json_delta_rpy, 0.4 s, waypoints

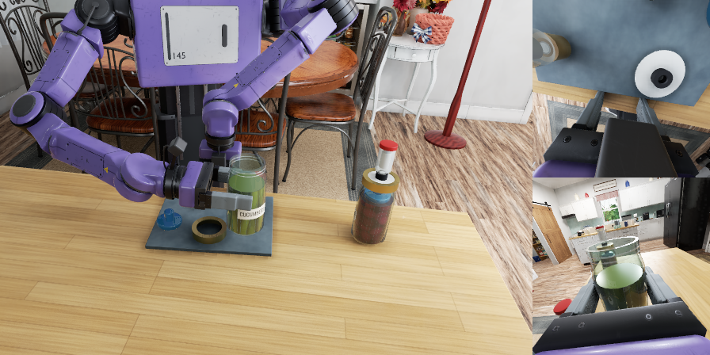R 594 -8 144, 36 93 -6, 93 -36 0, 75. L 380 -10 15, 0 0 -100, -35 -94 0, 60. Base. Camera 1228 -212 579, -80 30 -52, 32 94 5

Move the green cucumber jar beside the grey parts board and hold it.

{"right": {"position": {"x": -0.5, "y": 0.1, "z": 1.9}, "rotation": {"roll": 0.2, "pitch": -0.1, "yaw": 0.0}, "grip": 0.59}, "left": {"position": {"x": 20.0, "y": 10.1, "z": 5.8}, "rotation": {"roll": 0.1, "pitch": -0.2, "yaw": -3.7}, "grip": 0.51}, "base": {"forward": 0.1, "left": 0.0, "turn_left": 0.0}}
